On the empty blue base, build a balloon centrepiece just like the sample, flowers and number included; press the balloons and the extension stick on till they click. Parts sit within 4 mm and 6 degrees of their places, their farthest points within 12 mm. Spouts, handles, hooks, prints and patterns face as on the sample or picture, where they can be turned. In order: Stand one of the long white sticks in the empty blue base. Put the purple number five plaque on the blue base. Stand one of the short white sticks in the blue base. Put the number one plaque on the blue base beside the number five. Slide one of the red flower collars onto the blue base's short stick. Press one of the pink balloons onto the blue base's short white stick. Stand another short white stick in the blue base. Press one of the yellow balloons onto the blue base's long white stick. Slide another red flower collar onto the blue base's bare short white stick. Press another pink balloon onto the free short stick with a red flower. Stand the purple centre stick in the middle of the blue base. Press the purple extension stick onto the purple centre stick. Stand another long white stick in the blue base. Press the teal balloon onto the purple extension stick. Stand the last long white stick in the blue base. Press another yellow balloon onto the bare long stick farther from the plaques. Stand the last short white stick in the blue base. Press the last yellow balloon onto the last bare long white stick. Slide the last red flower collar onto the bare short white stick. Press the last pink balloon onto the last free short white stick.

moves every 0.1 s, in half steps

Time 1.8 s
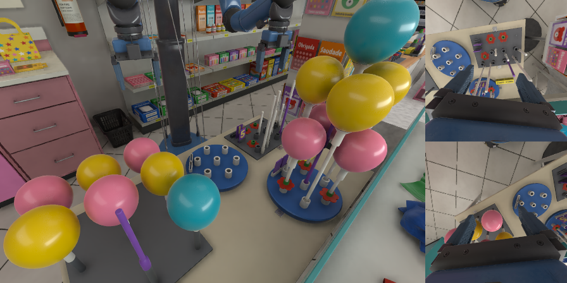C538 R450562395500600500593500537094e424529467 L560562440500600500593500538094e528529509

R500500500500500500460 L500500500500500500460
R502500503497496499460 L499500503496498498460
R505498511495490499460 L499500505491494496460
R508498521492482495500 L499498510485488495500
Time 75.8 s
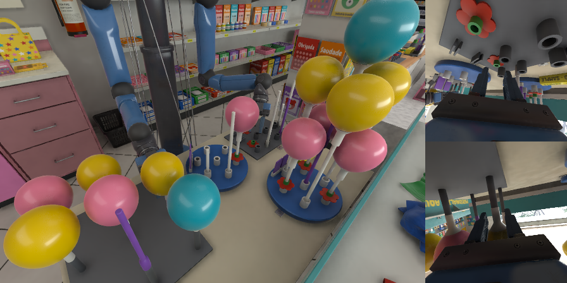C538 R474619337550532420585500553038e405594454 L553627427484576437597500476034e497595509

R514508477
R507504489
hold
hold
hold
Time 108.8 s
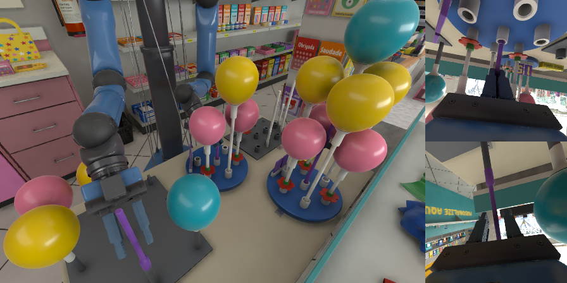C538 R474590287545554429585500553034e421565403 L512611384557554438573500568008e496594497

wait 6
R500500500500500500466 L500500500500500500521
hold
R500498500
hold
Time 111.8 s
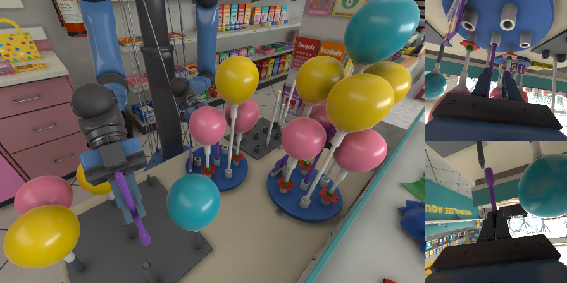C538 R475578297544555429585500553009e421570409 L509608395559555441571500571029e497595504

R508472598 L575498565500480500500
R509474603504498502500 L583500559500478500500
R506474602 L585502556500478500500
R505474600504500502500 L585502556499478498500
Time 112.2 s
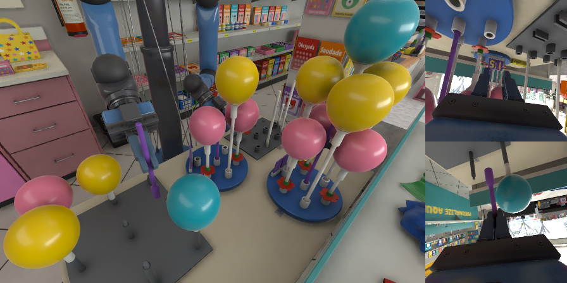C538 R476572316544557431585500553009e420579421 L524608408566556450560500580029e499595515

R503474601504500502500 L585500556499478498500
R500472600504500502500 L587500555500478500500
R500470600 L586500553502478499500
R503468601504498502500 L586498553501478497500
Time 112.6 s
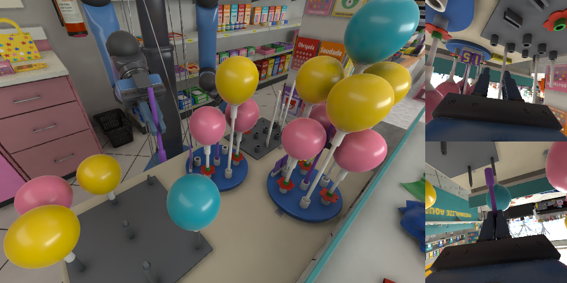C538 R476565342543559432585500553009e420585431 L546609421574556463544500590029e497594521

R509470600 L585498556499478498500
R518474599504500502500 L585500556500478500500
R530480599 L587500555500478500500
R539484595 L586500553501478497500
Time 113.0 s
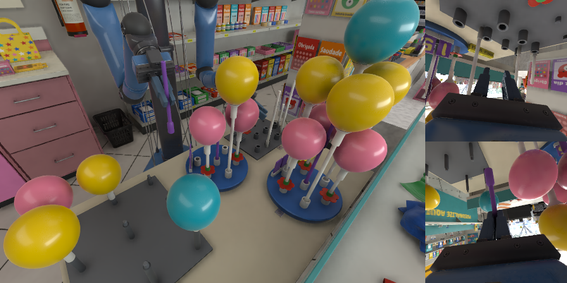C538 R478559361542561433585500553009e423587439 L563609433579555474531500595029e493594522

R549486592500498500500 L577500549501480497500
R559490586 L565498542500484500500
R573498570499498498500 L552498532500486500500
R585502551495498496500 L538500524500490500500
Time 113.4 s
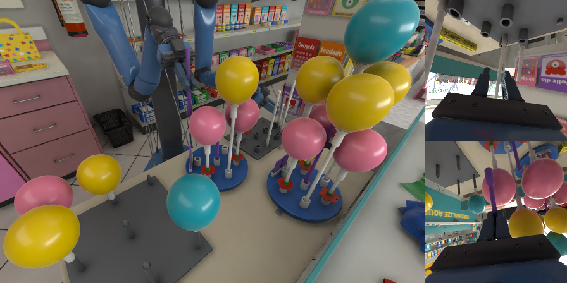C538 R492557383543561433584500554009e429587447 L580609444582555486516500599029e492594519

R586506525492498495500 L519500512
R579508503492498495500 L505498501501498497500
R560508491492500495500
R539508488495500496500 L499500498500500500500
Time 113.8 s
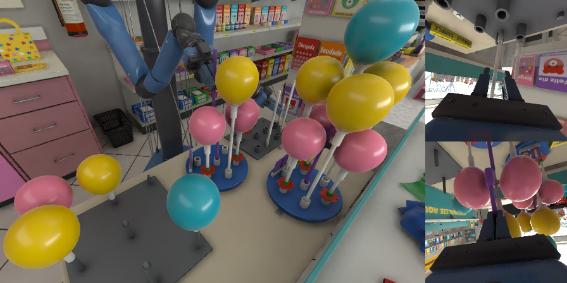C538 R509559385545555430584500554009e435585450 L582609445583554489514500599029e492594518

R519504493 L498500501
hold
R500498500
hold
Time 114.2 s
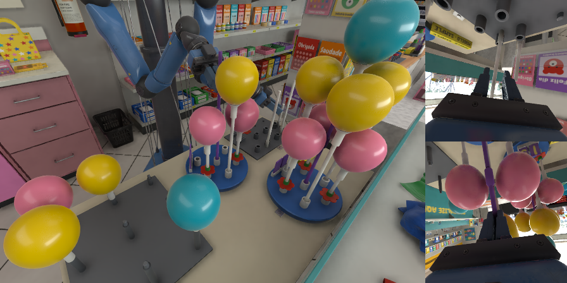C538 R512559384546554430584500554009e435585449 L582609446583555488514500599029e492594518

hold
hold
R501502497 L512508497
R501504497 L526516496
R501506497 L532520495
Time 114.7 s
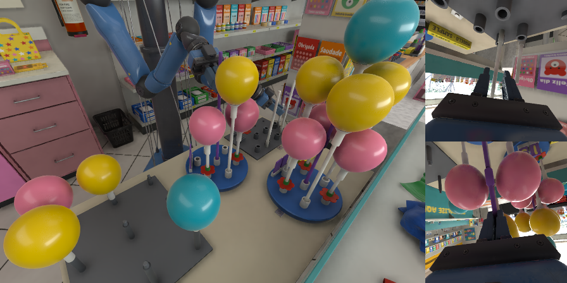C538 R512560384546554430584500554009e435585449 L585611445583555488514500599029e492594517

R502508499 L532522495
R500508500 L527518495
R498510501 L520512497
R498512501 L509506499
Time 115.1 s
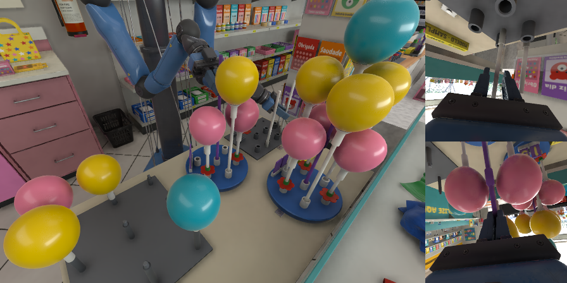C538 R512562384546555430584500554009e434586450 L591615444583555488514500599029e494595513

R500512500 L503500501
hold
hold
R500504500
hold
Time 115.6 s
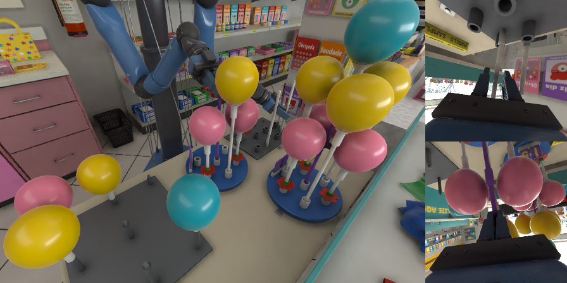C538 R512563384546554429584500554009e433586450 L592615444583555488514500599029e494595513

R500506500
R498512501
R497520499
R501528497502500503500
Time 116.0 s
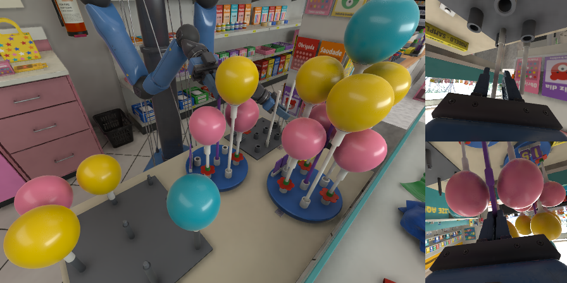C538 R512564384546553429584500554009e432587451 L592615444583555488514500599029e494595513

R501538495506500506500
R501544495507500507500
R501546495508500509500
R503548493
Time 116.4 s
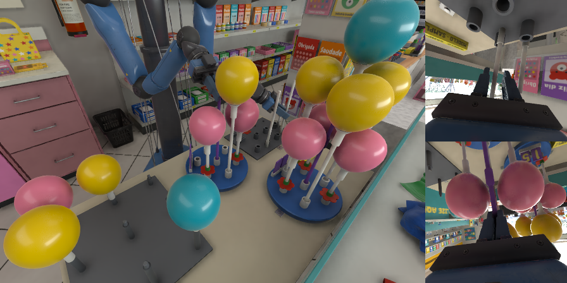C538 R512566384546554429584500554009e432587451 L591614445583554488514500599029e494595513

hold
R502548492510500508500
hold
R503546493
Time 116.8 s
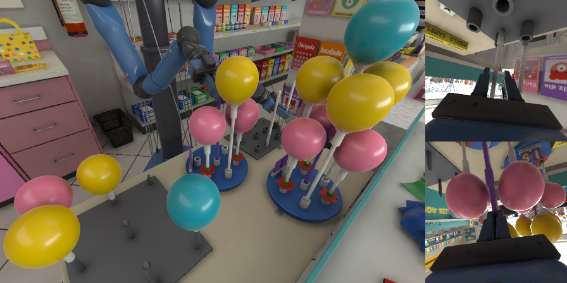C538 R512566384546554429584500554009e432587451 L591614445583554488514500599029e494595513

R501534495506500506500
R501522497505500504500
R501512497504500502500
R501504497501500502500
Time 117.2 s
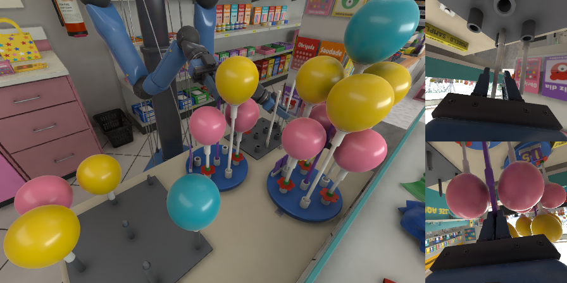C538 R512566384546554430584500554009e432587451 L592615444583555488514500599029e494595513

R500502500
hold
hold
hold
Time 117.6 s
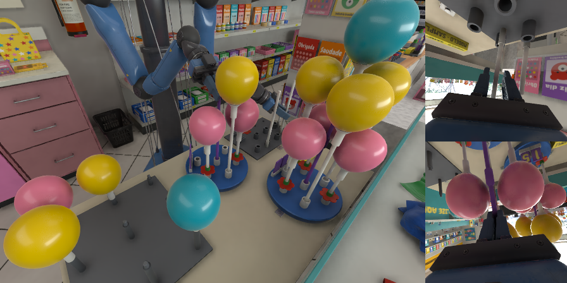C538 R512566384545554429584500554009e432587451 L592615444583555488514500599029e494595513

R499502498500500500510 L500500500500500500470
R499502498500500500505
hold
R502502499
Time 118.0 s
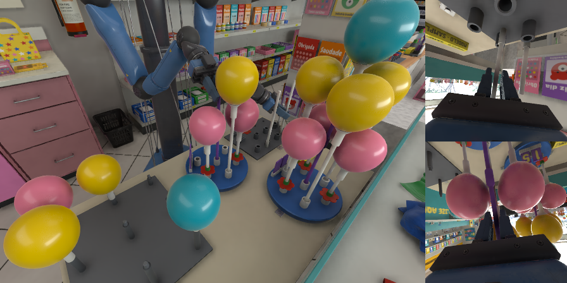C538 R512566384545554429584500554019e432587451 L592615444583555488514500599014e494595513

hold
hold
hold
hold
R498500501500500500524 L500484500
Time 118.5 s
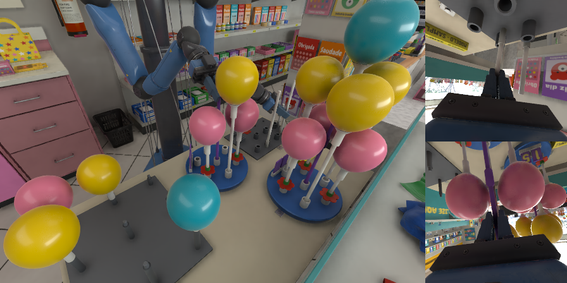C538 R512566384545554429584500554014e432587451 L592614444583555488514500599008e494595513

R498498504 L499466498
R490494515 L493454497
R481490526 L483452492500502500500
R469490533500498500500 L459462476500506500500
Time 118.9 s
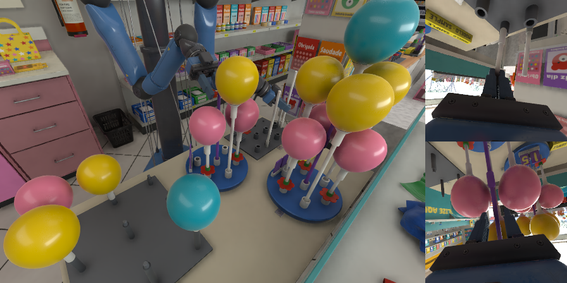C538 R509565388546554429584500554038e430588452 L589605442583555487515500599008e495595512

R455496534501496502500 L431476460500510500500
R440520509501492502500 L417488452500510500500
R427542481502486499500 L412496448500512500500
R422552463502484499500 L411498446500512500500
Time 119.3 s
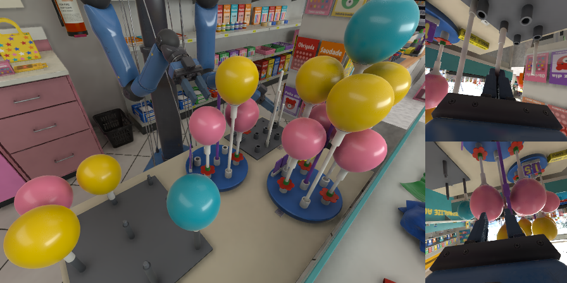C538 R497569389550555433580500560038e418592456 L573602433582555481522500597008e495595514

R424554455501484502500 L411496446500512500500
R430556451501486502500 L411496446500512500500
R436556448501486502500 L414496447500512500500
R439554441501484502500 L414496447500512500500
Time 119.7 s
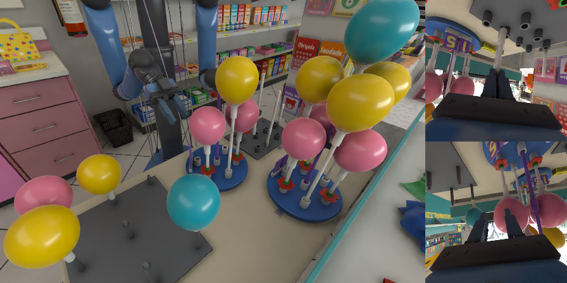C538 R479583376558557441571500570038e404595461 L551601420580554473532500595008e498595512

R443554437501484502500 L411496446499514503500
R450550437500486500500 L411498446501514502500
R457544444500488500500 L414502447500512500500
R467532457501490502500 L421504452500510500500
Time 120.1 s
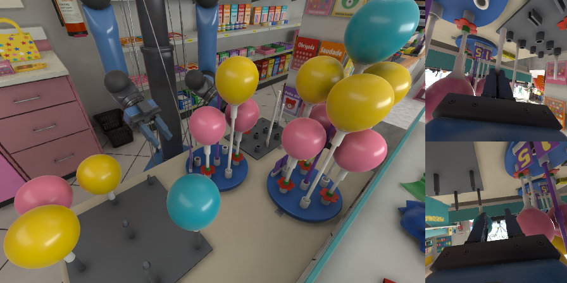C538 R469593363564557448563500577038e402595460 L531601408577554466541500591008e497595504

R477522470501494502500 L431506460500510500500
R489512486 L449508470498508501500
L467506480499506503500
R500500500500500500500 L482504490
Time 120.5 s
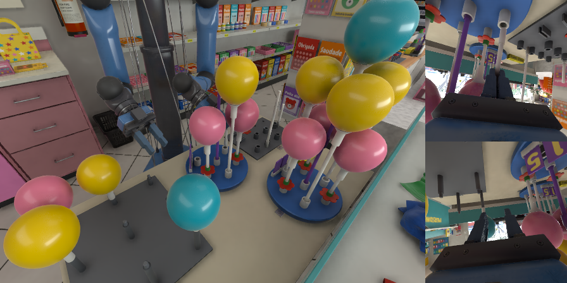C538 R467596360565557449562500579038e402594457 L521602402574555462545500589008e496594498

hold
hold
hold
L503500501
L504502500
